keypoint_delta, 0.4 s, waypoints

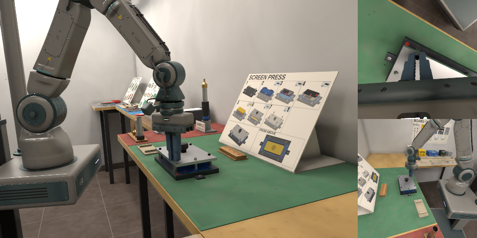R -24 225 769, 0 100 0, -80 0 60, 7. Base. Camera 283, -1 16 99, 100 6 0

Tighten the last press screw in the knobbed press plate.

R500500500478500496522500504 B500500500
